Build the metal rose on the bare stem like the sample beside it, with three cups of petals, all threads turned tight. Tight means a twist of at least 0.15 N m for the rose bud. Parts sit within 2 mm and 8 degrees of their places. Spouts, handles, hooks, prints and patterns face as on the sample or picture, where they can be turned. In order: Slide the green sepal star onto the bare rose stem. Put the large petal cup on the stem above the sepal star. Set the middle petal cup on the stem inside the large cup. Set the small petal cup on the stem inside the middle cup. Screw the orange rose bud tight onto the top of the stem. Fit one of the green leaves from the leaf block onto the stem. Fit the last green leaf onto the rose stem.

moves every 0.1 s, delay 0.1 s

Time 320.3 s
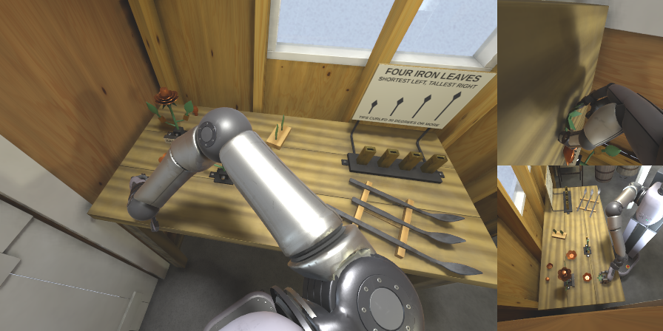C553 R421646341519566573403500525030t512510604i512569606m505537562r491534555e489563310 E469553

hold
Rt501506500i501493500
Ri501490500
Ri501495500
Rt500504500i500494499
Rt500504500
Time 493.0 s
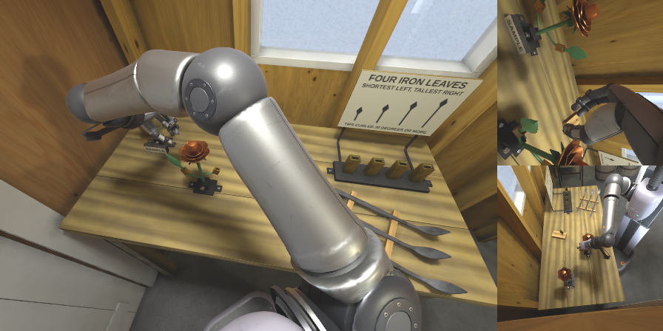C553 R449600350543590495505503600022t513522604i520556605m505557605r492534555e495534299 E469553

R549486529492476511500
R552491527493476511500
R554496525493476511500
R555501522494476511500
R556505520494476511500e581519510
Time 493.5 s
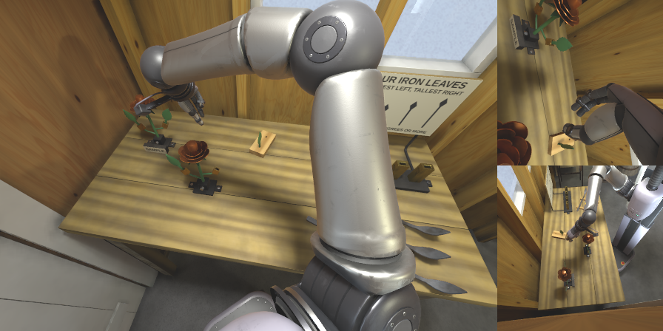C553 R467595362531595496472513595022t513522604i520556605m505557605r492534555e524528306 E469553

R555509518495475511500
R556512518496475511500
R555515518497475511500
R555517518498475511500
R553522517499475511500
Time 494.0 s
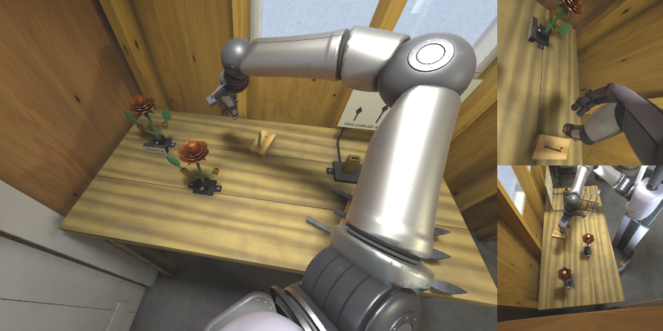C553 R488599370518598498441513580022t513522604i520556605m505557605r492534555e553538308 E469553

R550527517499475510500
R543534515500476510500
R534538512500477509500
R523535507501482507500
R513528504501487505500
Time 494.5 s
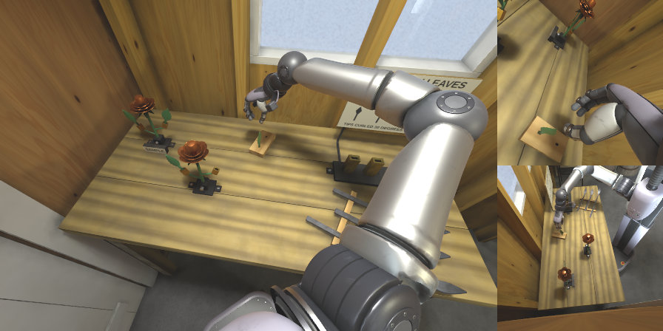C553 R506610376504600499418504557022t513522604i520556605m505557605r492534555e570555308 E469553

R506517501
hold
hold
hold
hold
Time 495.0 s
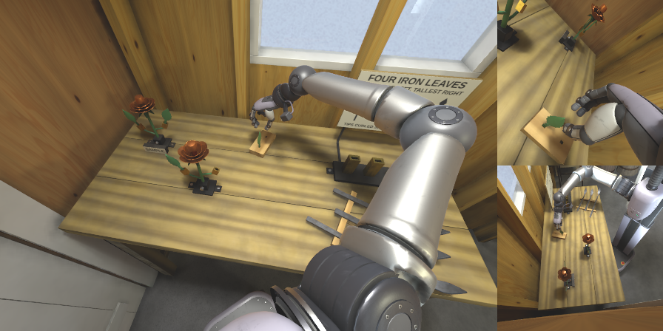C553 R509617377500600500412500547022t513522604i520556605m505557605r492534555e572561308 E469553

hold
hold
hold
R498499498
hold
hold
R498500499
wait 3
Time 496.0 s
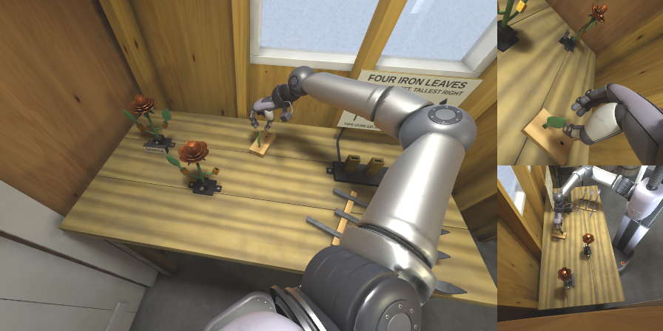C553 R509617377500600500412500547022t513522604i520556605m505557605r492534555e572561308 E469553

R499503500
R499508500
R499515500
R498521501
R498526500
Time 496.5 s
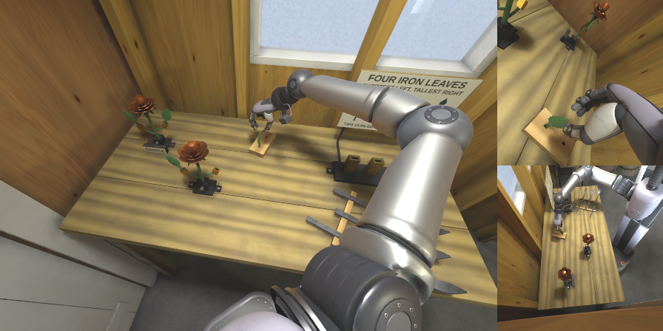C553 R509620377500600500412500547022t513522604i520556605m505557605r492534555e571561309 E469553

R499528500
R499525499
R500519499
R499511499
hold
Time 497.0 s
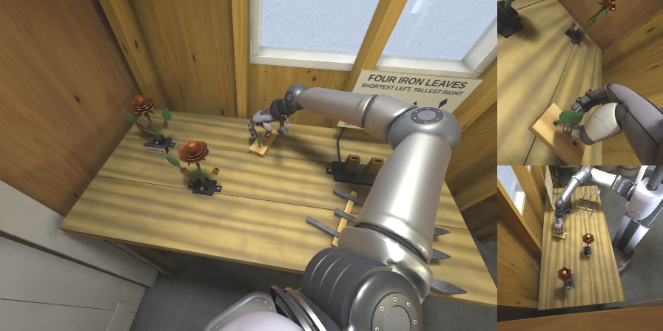C553 R508630378500600500412500547022t513522604i520556605m505557605r492534555e570563310 E469553

hold
R500500499
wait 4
Rt500504500i500495500m500495500
R499499499
Rt500504500i500495500m500495500
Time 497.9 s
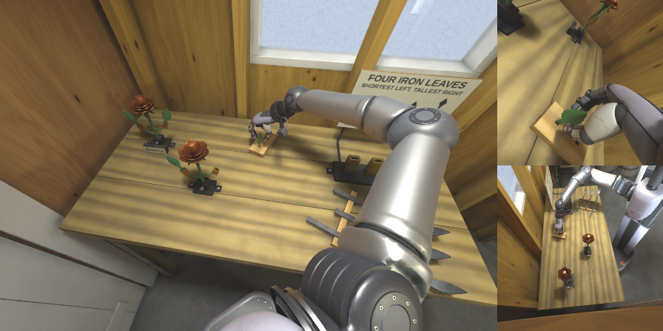C553 R509631378500600500412500547020t513523604i520555605m505556605r492534555e569564311 E469553

Rt500504500i500495500m500495500
Rt500504500i500495500m500495500
Rt500504500i500495500m500495500
Rt500504500i500495500m500495500
Rt500504500i500495500m500495500
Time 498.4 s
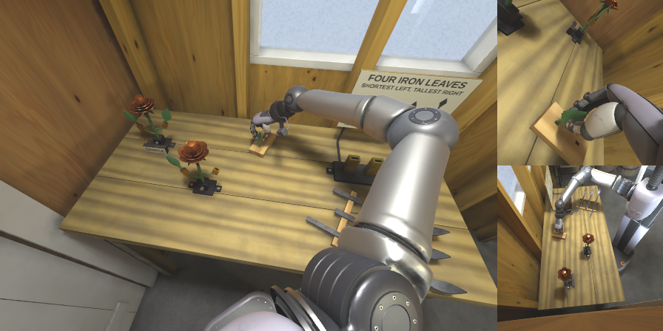C553 R508631378500600500412500547006t513529604i520547605m505548605r492534555e569564311 E469553

Rt500504500i500496500m500496500
Rt500502499i500498499m500499499
Rt500506498i499497498m500498498r500500499
Rt501510496i498495497m500496497r500500497
R499496499t502512495i499497498m500495497
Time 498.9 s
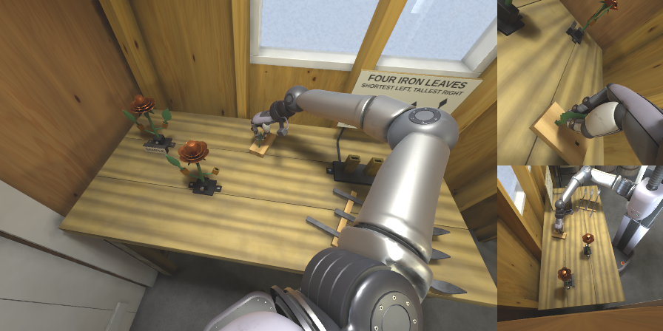C553 R508631378500600500412500547000t512531605i520542605m505544605r492534555e569564311 E469553

R499491499t502514496i499497499m499494498r500500498
R499484499r500500498e504500497
R500477499t502513496r500500498
R499475497500497500500i499496498m500494497r500500498
R497476494500492502500
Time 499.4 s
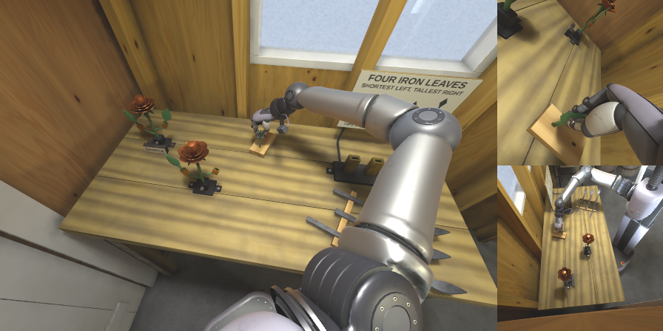C553 R508627378500600500412500547000t512532605i519542606m505544606r492534551e570563310 E469553

R495481489501486503500r500500498
R494483484501480505500
R492486480502476505500
R491486478502474506500r500501499
R491487477502474506500
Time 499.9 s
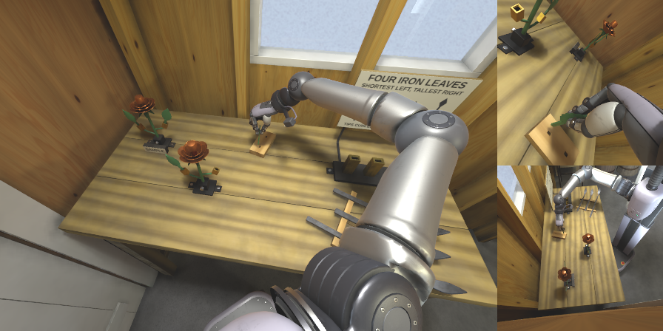C553 R507620374496600500405496530000t512531605i519541605m505544606r492534549e572564309 E469553

R491487477502474506500
R491487477503474506500r500501499
R490487477504474506500
R490487477504474506500
R490487477504474506500
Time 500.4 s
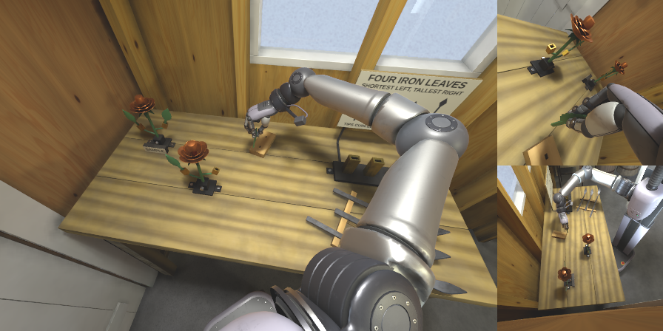C553 R503615366488599501401488496000t512531605i519541605m505544606r492535548e573565308 E469553

R490487477505473505500
R490487478505473505500
R489486478506474505500
R489487479506474506500
R489487478506474506500
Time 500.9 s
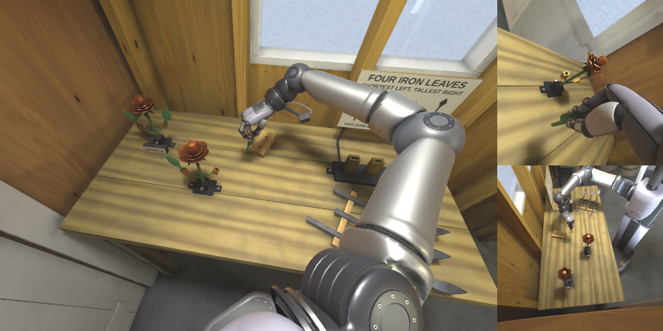C553 R499611357481598502410483461000t512531605i519541605m505544606r492535547e571564309 E469553

R489487478506474506500
R489487478507474505500t503513495i500497499r499501499
R489487478508475505500
R489488478508475505500
R489488478508475505500
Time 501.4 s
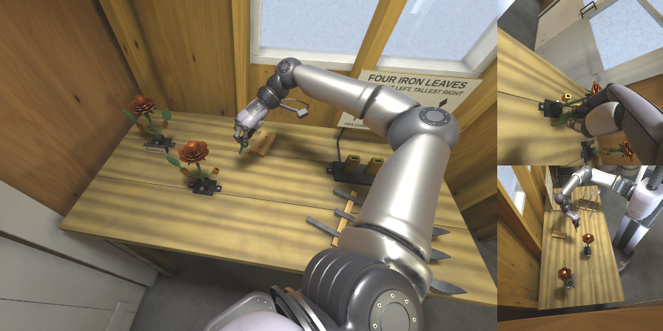C553 R495606349473596503430482431000t513532605i520542605m506544606r491536547e569563311 E469553

R488488477508475505500
R488489477509475505500
R488489477510475505500
R489489477510475506500
R489489479510476505500
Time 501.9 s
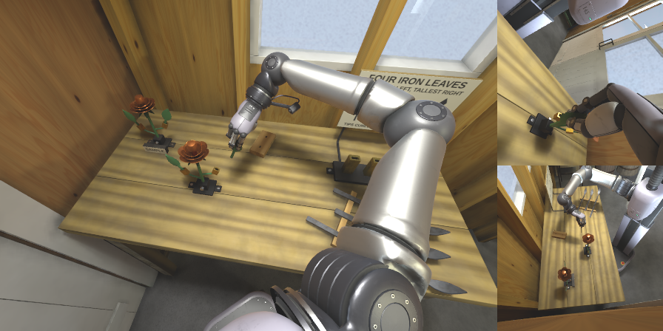C553 R490602341465594503458487410000t513532604i520542605m506544606r491536546e566561312 E469553

R490491480509478505500
R491494484508483504500
R492500490
R494503495
R496504498
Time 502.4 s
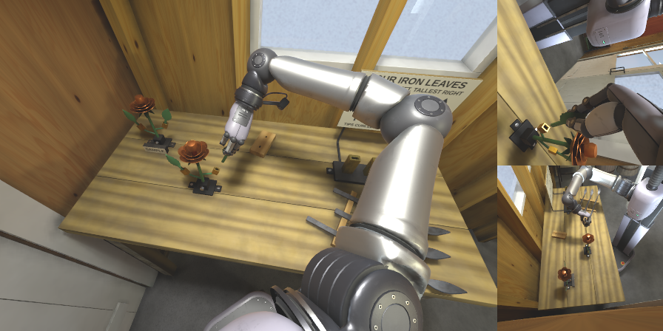C553 R487599334459591504483497401000t513532604i520542605m506544606r491536546e565559313 E469553

hold
hold
hold
hold
R498501499e500504501
R497504499499502500500
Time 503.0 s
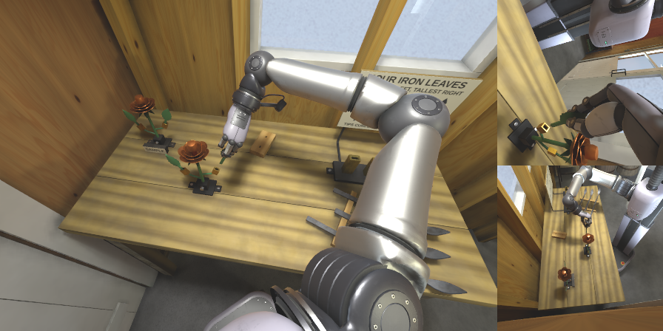C553 R486600334458591504485497401000t513532604i520542605m506544606r491536546e564559313 E469553

R495509498498504500500
R493512498497506500500
R493512498498505501500
R494510499498505501500
R496506499
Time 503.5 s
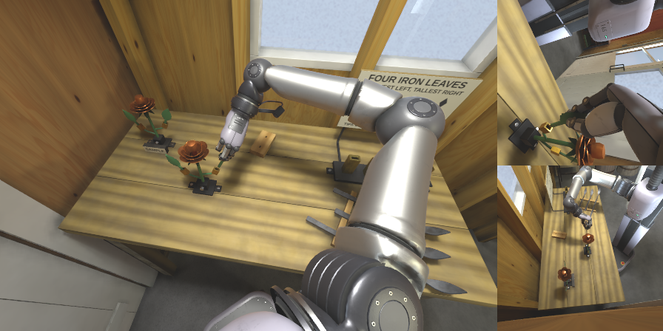C553 R484604334458591504480495402000t513532604i520542605m506544606r491536546e564561314 E469553

hold
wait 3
R499500499
R499500499501500500500
R498501499
R498502499
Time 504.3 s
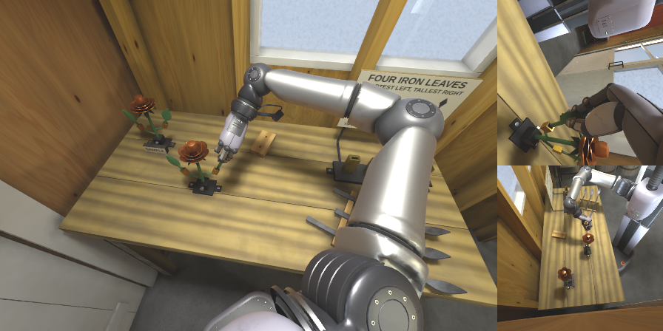C553 R483605334458590504478494403000t513532604i520542605m506544606r491536546e564561314 E469553

R497503499
R497504499
R497505499
R496506499
hold
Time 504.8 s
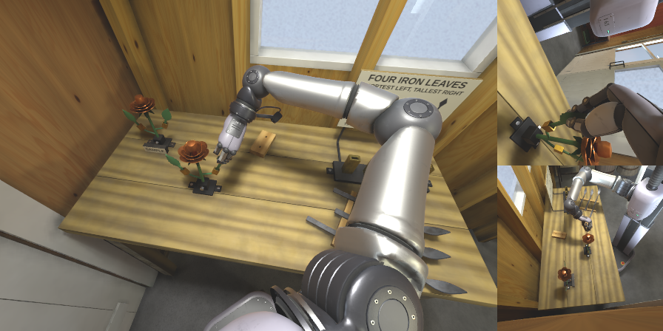C553 R482606334458590504478494403000t513532604i520542605m506544606r491536546e563561314 E469553

hold
Rt503513495m499493496
hold
hold
R499501500499499502500
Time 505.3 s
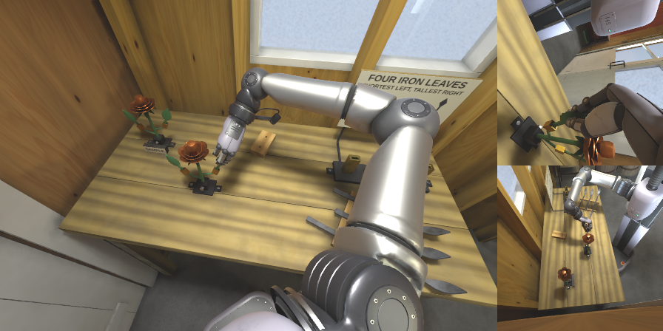C553 R482608334458590504478494403000t513532604i521542606m505543605r491536546e563562314 E469553

R499504500499498503500
R499506500499499504500
R499506499500499505500
R499506499500500505500
R499504499500500505500t502510497i499497499m500496498
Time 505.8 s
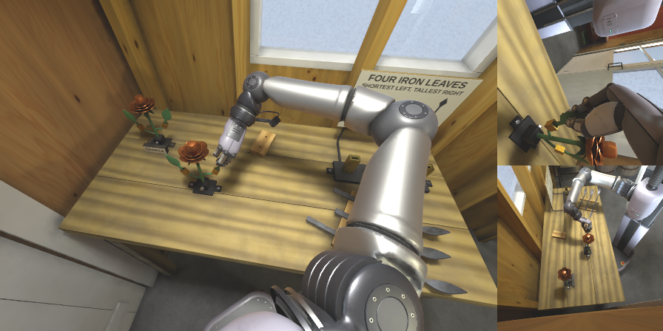C553 R481610334454589503479492402000t513532604i521542606m505543605r491536546e563563314 E469553

R499503499t501503499i500499500m500498499
Rt500499500i500501500m500501500
Rt500498500i500502501m500502500
Rt500497500i500503501m500503500
Rt500496500i499504500m500504500
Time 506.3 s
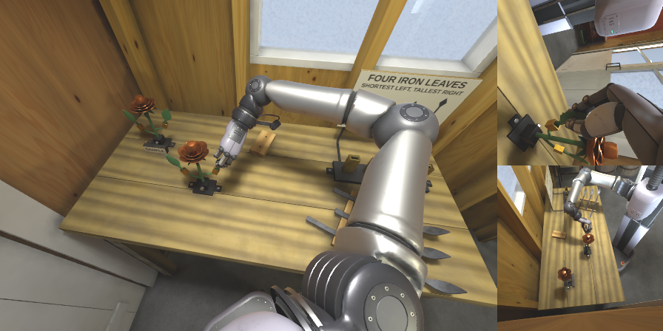C553 R481611334450587503479492402002t513529605i521544606m505545605r491536546e564564314 E469553

Rt500492500i500513500m500510500r500499504
R500499499t500495500i500512500r501497505
Ri500508498r501498506
Rr500499505
hold
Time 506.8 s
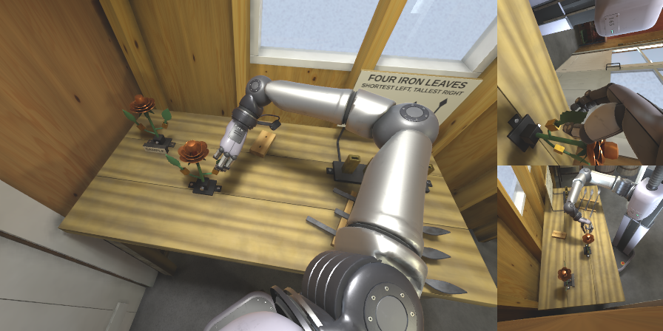C553 R481611334450587503479492402020t513523605i520556606m505555605r492534552e564564314 E469553

Rt499500500r500500502
Rt499496500i500504500m500504500
R501496499t500495500i500505500m500505500r500500501
R503491498t500496500
R508482497
R512472497
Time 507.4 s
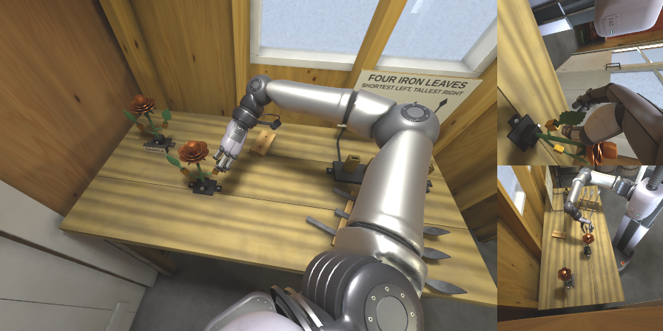C553 R482610334450587503479492403029t513519605i520560605m505560605r492534555e565564314 E469553

R516463496
R519457496
R519457495
R518460496
R514468496
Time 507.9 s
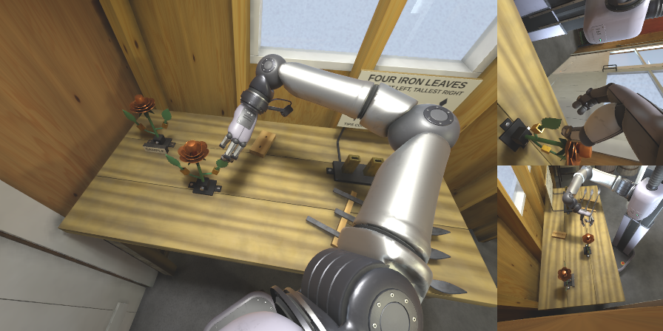C553 R487597333450587503479492403029t513518605i520561605m505560605r491534555e569562310 E469553

R510477497
R505486498
hold
hold
hold
